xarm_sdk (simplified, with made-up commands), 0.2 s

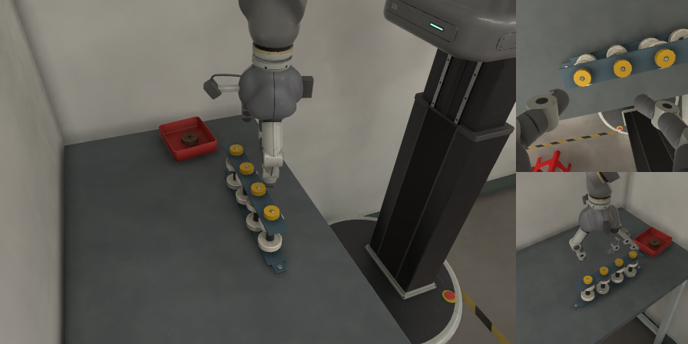R 506 136 211, 0 0 -100, -29 -96 0, 71, tips 0 -48 176, 30 123 159, 0 46 178, -30 121 160. Base. Camera 725 641 629, -29 -72 -63, -94 35 2
arm.set_servo_cartesian([505.7, 135.7, 210.8, -179.8, -0.2, -16.8])
arm.set_gripper_position(395)
arm.move_thumb(0.0, -48.2, 175.5)
arm.move_index(30.3, 122.7, 158.6)
arm.move_middle(0.0, 45.8, 178.1)
arm.move_ring(-30.3, 121.0, 160.4)
base.move(0.0, 0.0, 0.0)

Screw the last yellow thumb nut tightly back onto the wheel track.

arm.set_servo_cartesian([505.7, 100.2, 237.9, -180.1, 0.1, -16.8])
arm.set_gripper_position(400)
arm.move_thumb(0.0, -49.0, 175.5)
arm.move_index(30.3, 123.7, 157.6)
arm.move_middle(0.0, 46.1, 178.1)
arm.move_ring(-30.3, 124.3, 157.0)
base.move(-0.1, 0.0, 0.0)
